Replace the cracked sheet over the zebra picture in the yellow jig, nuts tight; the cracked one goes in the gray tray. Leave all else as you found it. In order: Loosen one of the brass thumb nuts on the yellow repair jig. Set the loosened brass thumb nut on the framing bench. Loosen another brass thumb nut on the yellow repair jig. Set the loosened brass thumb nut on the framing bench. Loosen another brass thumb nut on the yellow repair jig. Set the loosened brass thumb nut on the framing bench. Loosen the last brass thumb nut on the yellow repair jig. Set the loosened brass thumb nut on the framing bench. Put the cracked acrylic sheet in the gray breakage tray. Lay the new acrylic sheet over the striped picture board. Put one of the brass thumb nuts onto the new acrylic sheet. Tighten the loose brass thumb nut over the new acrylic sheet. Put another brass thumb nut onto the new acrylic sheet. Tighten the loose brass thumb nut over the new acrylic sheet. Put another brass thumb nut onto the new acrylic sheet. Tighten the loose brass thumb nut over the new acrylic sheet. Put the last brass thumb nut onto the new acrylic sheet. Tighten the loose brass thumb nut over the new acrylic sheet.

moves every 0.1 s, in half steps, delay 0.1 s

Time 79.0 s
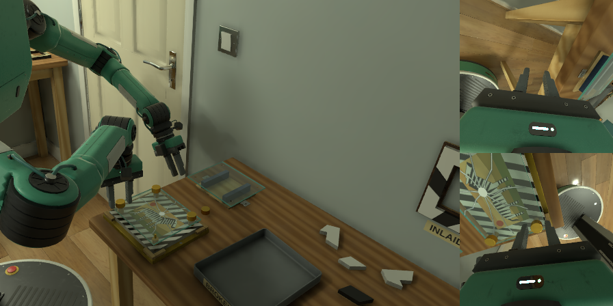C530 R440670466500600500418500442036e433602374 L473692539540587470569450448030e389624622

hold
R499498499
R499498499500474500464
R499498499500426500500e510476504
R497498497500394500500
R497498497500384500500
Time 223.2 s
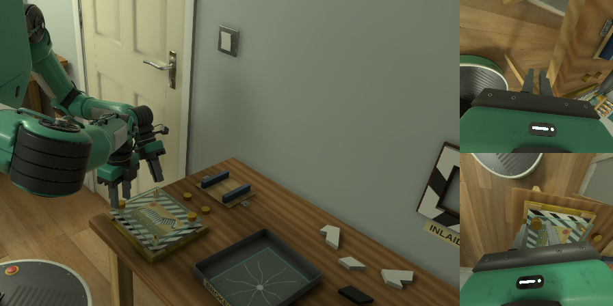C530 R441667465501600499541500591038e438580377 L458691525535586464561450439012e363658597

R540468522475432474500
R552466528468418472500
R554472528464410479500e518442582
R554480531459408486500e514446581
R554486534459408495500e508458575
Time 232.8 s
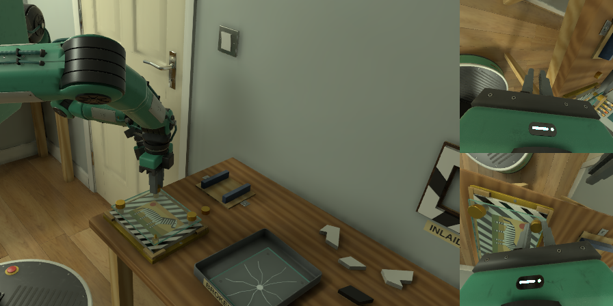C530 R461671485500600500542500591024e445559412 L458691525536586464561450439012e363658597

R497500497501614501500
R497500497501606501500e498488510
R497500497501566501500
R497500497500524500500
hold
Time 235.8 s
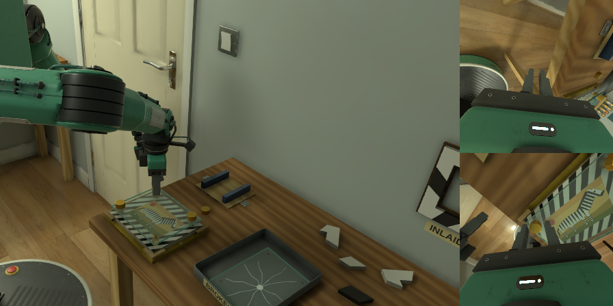C530 R461671485500600500532500405035e446570405 L458691525535586464561450439012e363658597

R499498499501432499500
R499498499500478500500
hold
R497498500500500500500
hold
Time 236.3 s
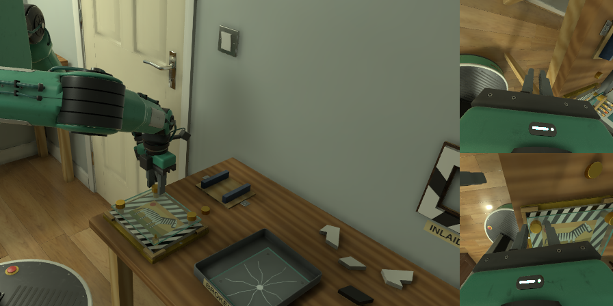C530 R461671485500600500575500434035e446570404 L458691525535586464561450439012e363658597

R497500497500508500464
R497500497500550500500e500496503
R497498500501594501500
R497498500501614501500e500496503
R497498500500618500500
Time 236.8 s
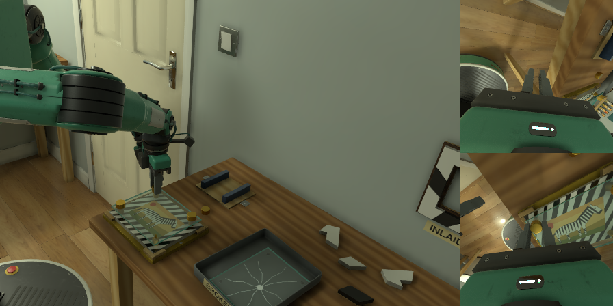C530 R461671485500600500537500407024e446570405 L458691525535586464561450439012e363659597

R497498500500618500500
R497498500501618501500e500498500
R497498500501620501500
R497498500501618501500e500494503
R497498500501618501500
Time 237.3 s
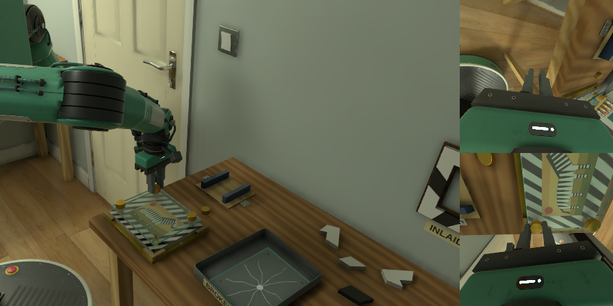C530 R461671485501600500432501427024e446569406 L458691525535586464561450439012e363658597

R496498498500618503500e500492506
R496498498500618503500
R496498498500620503500e500496503
R496498498500618503500
R496498498503618503500e500492506
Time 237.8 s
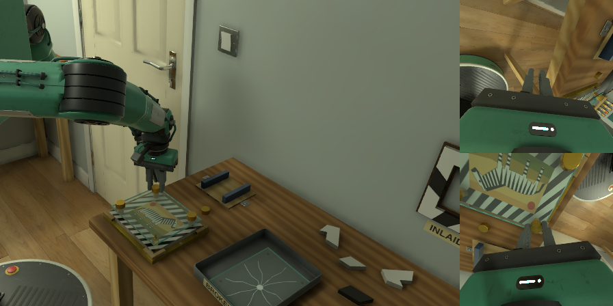C530 R461671485501600500405501530024e446567407 L458691525535586464561450439012e363658597

R496498498503618503500
R496498498500618503500
R494498500501620504500e500494506
R494498500503618503500
R494498500501618501500e500492508
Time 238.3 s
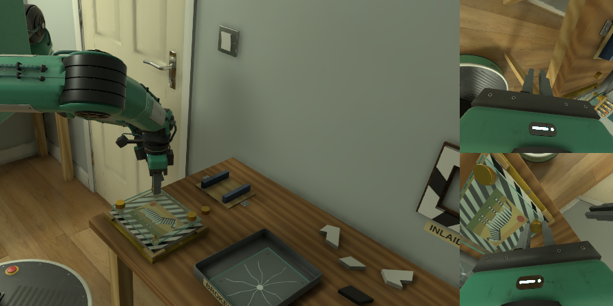C530 R461671485500600500485500599024e446564409 L458691525535586464561450439012e363658597

R494498500501618501500
R494498500501618501500e498488507
R494498500503618503500
R494498500503618503500e498486510
R496498501501610501500
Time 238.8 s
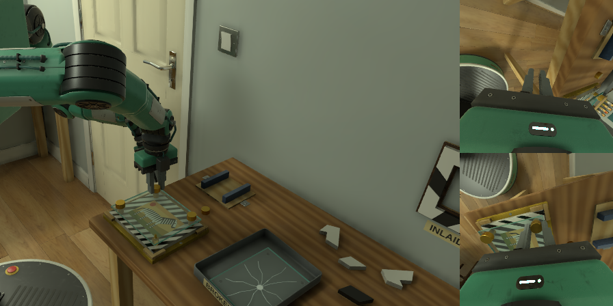C530 R461671485500600500583500556024e445561411 L458691525535586464561450439012e363658597

R496498501501568501500
R496498501501524501500
hold
hold
R499498499500500500500
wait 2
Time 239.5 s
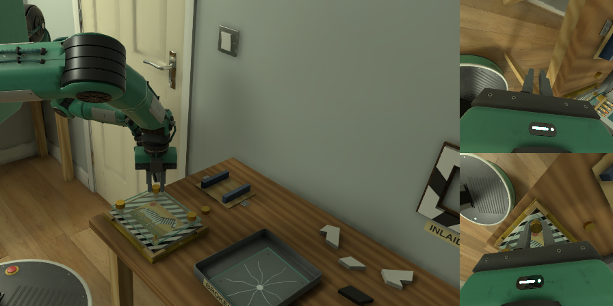C530 R461671485500600500598500517024e445558413 L458691525535586464561450439012e363658597

hold
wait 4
R497498500500454500512
R496498501500408500500e502516487
R496498501501392499500
R497498500501390499500e502516490
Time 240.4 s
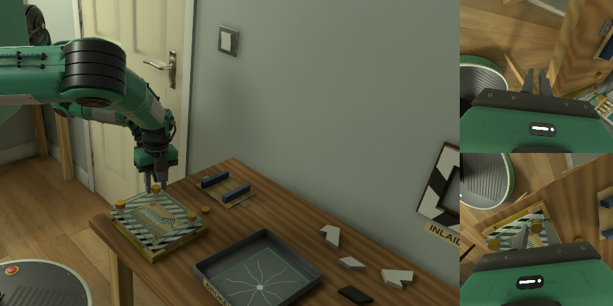C530 R461671485500600500582500558036e445560412 L458691525535586464561450439012e363658597

R497498497499390499500
R497498497499392499500e502514493
R499500499500390500500
R499500499501390499500e502516493
R497498497500392497500
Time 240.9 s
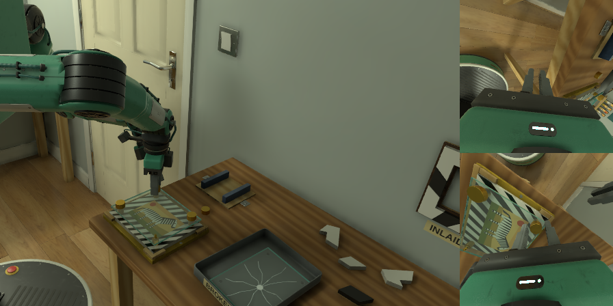C530 R461671485500600500491500600036e446564409 L458691525535586464561450439012e363658597

R497496500500390497500e500508494
R497498500500390500500
R499500499500392500500e501512499
R497500497500392497500
R499498499500390497500
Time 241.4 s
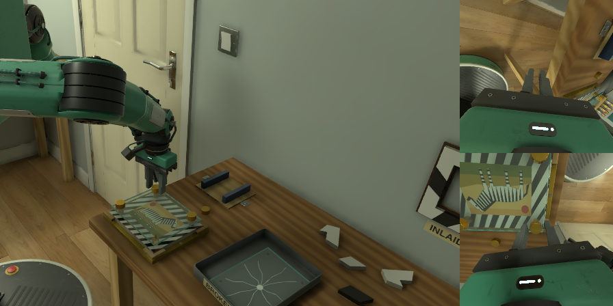C530 R461671485500600500410500543036e446566407 L458691525535586464561450439012e363658597

R497498497500390497500e500508497
R499498499501390499500
R497498500500392500500e500508497
R499498499499392499500
R497498497500390497500e500506497
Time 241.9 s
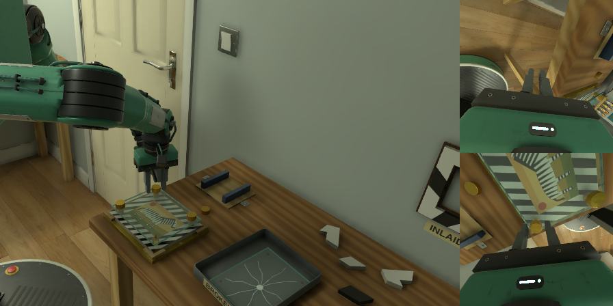C530 R461671485500600500417500444036e446568406 L458691525535586464561450439012e363658597

R497498497501392499500
R499498499501392499500e500506497
R499500499500390497500
R499498499500390497500e500504500
R499498499501392499500
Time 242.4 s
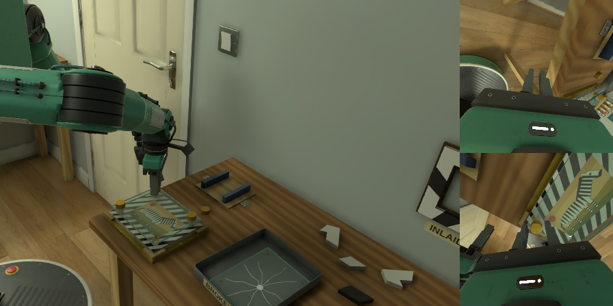C530 R461671485500600500506500400036e446570405 L458691525535586464561450439012e363658597

R499498499501392499500e500506497
R500498497500400497500
R499498499499438499500
R497500497500478500500
hold
